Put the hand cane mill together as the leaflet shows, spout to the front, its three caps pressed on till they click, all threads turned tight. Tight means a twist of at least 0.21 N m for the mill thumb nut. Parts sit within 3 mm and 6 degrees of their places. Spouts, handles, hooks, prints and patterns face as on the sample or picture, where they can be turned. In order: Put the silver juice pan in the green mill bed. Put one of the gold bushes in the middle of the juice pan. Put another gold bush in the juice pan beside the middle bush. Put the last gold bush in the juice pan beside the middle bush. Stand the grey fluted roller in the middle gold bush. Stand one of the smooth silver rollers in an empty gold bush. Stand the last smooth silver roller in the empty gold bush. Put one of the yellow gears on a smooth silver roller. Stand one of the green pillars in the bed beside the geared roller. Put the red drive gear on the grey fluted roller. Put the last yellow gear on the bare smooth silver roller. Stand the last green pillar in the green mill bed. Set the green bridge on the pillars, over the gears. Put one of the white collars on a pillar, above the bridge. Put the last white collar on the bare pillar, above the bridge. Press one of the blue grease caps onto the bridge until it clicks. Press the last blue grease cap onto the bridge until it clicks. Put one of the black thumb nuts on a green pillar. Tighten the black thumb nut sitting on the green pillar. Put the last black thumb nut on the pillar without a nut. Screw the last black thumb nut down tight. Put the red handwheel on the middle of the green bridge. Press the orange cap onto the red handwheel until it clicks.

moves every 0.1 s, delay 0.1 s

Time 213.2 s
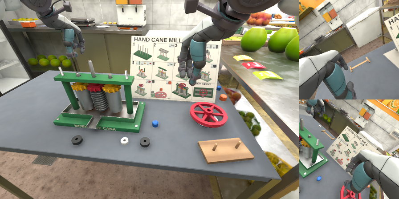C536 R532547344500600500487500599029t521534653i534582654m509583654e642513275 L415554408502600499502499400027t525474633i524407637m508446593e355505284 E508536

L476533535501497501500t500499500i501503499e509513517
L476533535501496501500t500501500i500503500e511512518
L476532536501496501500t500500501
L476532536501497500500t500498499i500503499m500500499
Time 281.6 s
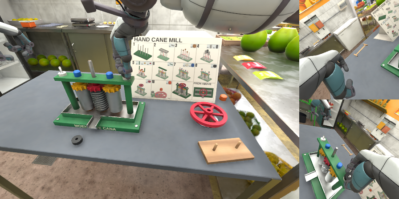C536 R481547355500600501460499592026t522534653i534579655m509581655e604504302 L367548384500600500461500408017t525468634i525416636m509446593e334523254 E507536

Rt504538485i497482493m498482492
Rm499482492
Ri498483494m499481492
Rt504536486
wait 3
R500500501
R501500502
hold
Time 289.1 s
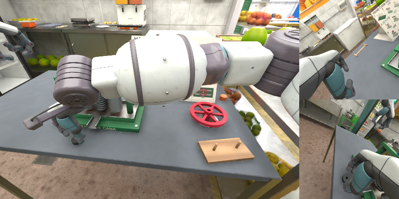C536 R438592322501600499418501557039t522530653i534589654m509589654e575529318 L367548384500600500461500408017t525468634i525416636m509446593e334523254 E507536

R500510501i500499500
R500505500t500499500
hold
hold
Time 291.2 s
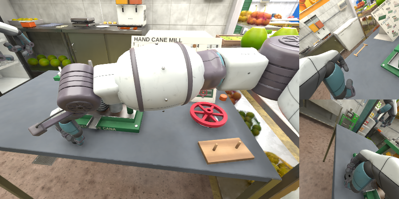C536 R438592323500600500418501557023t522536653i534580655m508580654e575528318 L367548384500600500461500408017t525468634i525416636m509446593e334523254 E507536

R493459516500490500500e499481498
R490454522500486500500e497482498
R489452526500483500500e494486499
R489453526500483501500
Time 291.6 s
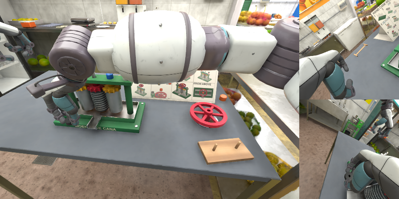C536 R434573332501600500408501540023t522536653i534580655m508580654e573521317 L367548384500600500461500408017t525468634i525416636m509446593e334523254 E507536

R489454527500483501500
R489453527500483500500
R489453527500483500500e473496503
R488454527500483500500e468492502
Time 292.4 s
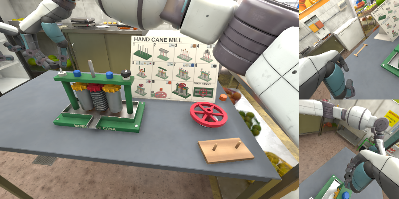C536 R423538357500600498400500491023t522536653i534580655m508580654e546512317 L367548384500600499461500408017t525468634i525416636m509446593e334523254 E508536

R493505516501495500500e483488496
R499506507501498500500e495494498
hold
hold
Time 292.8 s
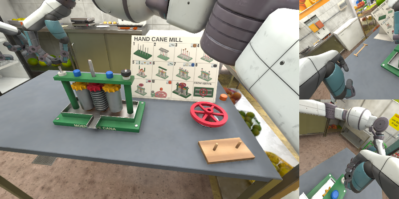C536 R422539362500600499401500486023t522536653i534580655m508580654e542508316 L367547383500600500461500408017t525468634i525416636m509446593e334522254 E507536

hold
hold
hold
hold
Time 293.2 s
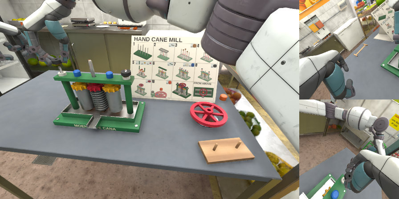C536 R422539362500600500401500486023t522536653i534580655m508580654e542508316 L367548383500600500461500408017t525468634i525416636m509446593e334523254 E507536

R500500500
R499502501499500501500
R499504501497500501500e498499500
R499506501497500500500e497496499
R499505501498500500500e497496499
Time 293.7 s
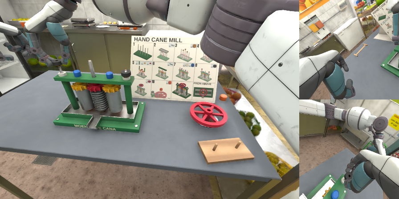C536 R421541362500600497401499486023t522536653i534580655m508580654e542509316 L367548384500600500461500408017t525468634i525416636m509446593e334523254 E507536

R500506501
R500505501i498488496m500491497
R500505500
R500506500
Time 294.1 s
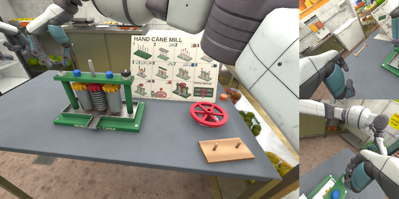C536 R421543362500600496401499486023t522536653i534580655m508580654e542509316 L367547383500600500461500408017t525468634i525416636m509446593e334523254 E507536

R500506500
R500506500
R500505500
R500504500
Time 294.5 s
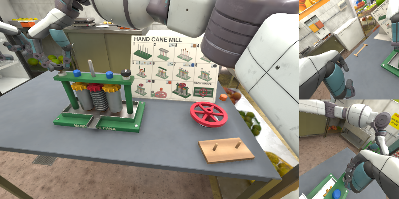C536 R421545362500600496401499486023t522536653i534580654m508580654e542510317 L367548383500600500461500408017t525468634i525416636m509446593e334523254 E507536

hold
R500502501
hold
hold
R500500500
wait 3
Rt500512497i499492498m500494498
Rt500502500i500499500m500499500
Rt500499500i500501500m500501500
R500501501
Rt500500499i500501500m500501500
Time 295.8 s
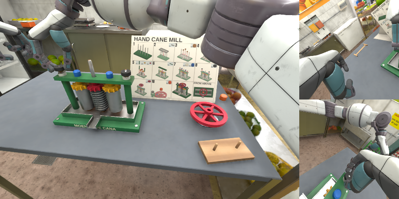C536 R421546362500600496401499486028t522534653i534582655m508581654e542510317 L367547384500600500461500408017t525468634i525416636m509446593e334523254 E508536

R500501500t500499500m500501500
Rt500496500i500504500m500504500
Rt500494501i499506500m500507500
Rm501506500
Rt500498500i499502500m501503500
R498500500
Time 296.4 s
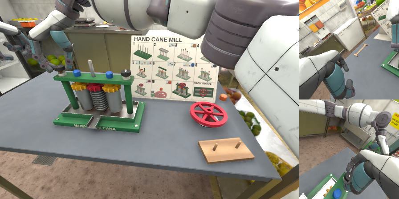C536 R421546362500600496401499486039t522529653i533588655m509588654e542511317 L367548383500600500461500408017t525468634i525416636m509446593e334523254 E507536

R493502499i500499500m500499500
R489503495
R488501486
R485500482t500503500
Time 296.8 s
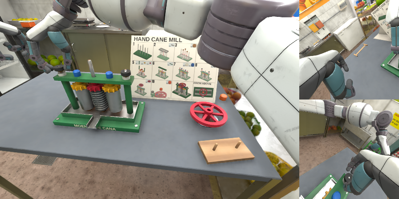C536 R418546361500600496401499486043t521524653i533587655m509587654e540511316 L367548383500600500461500408017t525468634i525416636m509446593e334523254 E507536

R478500487t500507500e486495497
R473501499t499510499
R476502514t495513499
R488502526t492509499
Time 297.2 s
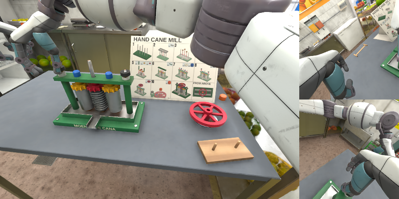C536 R409546357500600496401499486039t528528654i533587655m509587654e531511316 L367547384500600500461500408017t525468634i525416636m509446593e334523255 E508536

R506503528t491503499
R520502519t494499500
R527500505t497496500e526500504
R524499492t500493501e532496504
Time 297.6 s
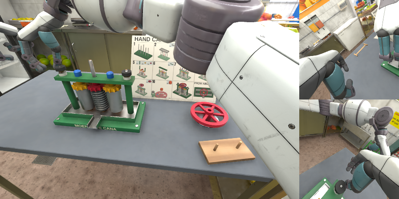C536 R413547366500600495401499486030t517537652i533587655m509587654e532512316 L367548384500600500461500408017t525468634i525416636m509446593e335522254 E507536

R515498480t504492501e530494502
R502498475t506494501e517494501
R488499477t509500501e501495499
R477499485t509505500e484496498
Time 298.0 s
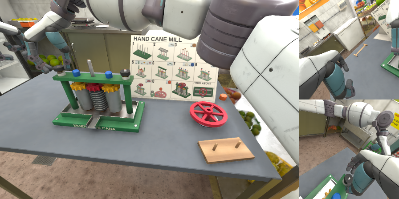C536 R417547359500600496401499486046t517520653i533587655m509587654e540510316 L367548384500600500461500408017t525468634i525416636m509446593e334522254 E507536

R472501498t505511499e473502497
R475502513t499513499e469505496
R489502525t494512499e474505497
R505502527t492505499
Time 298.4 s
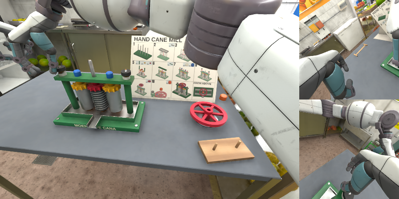C536 R408547360500600496401499486035t528532653i533587655m509587654e529511315 L367548384500600500461500408017t525468634i525416636m509446593e335523254 E508536

R520502519t492499500
R527502507t494494501
R525501492t498490502
R516500480t502488502e531494502
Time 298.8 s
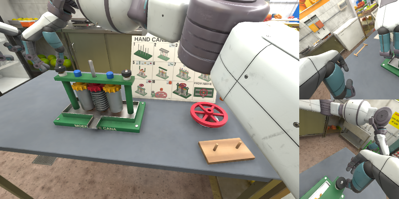C536 R415547366500600496401499486029t515537651i533587655m509587654e536512316 L367548384500600500461500408017t525468634i525416636m509446593e335523254 E507536

R502499473t506491502
R487500475t509497501
R476500485t509503500
R473501499t504508500
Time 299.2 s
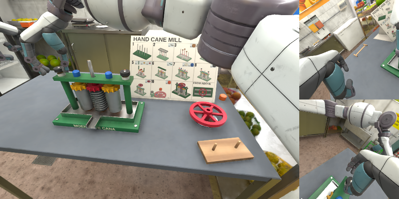C536 R415547357500600496401499486048t522519654i533587655m509587654e537510316 L367547384500600500461500408017t525468634i525416636m509446593e334523254 E508536

R477502515t499511499e468503496
R489503525t494509499e473505497
R506503527t491504499e490506499
R520504520t491498500e509506503
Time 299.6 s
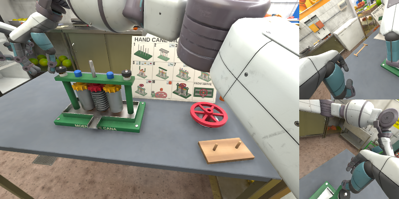C536 R408547362500600495401499486032t527535652i533587655m509587654e528512315 L367548384500600500461500408017t525468634i525416636m509446593e335523255 E507536

R528502507t494493501e526501505
R526500492t498489502e533498505
R516499479t503488502e530496503
R501500474t505493501e518496501
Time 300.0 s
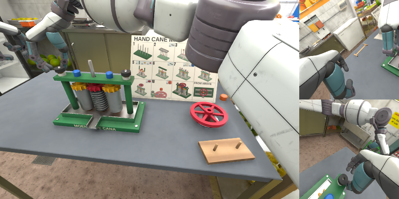C536 R417547364500600496401499486037t514530653i533587655m509587654e539511316 L367548384500600500461500408017t525468634i525416636m509446593e334522254 E507536

R486500477t508498501e501497499
R477500487t507503500e485498498
R473501500t503509500e472500497
R477502514t498512499e467504497
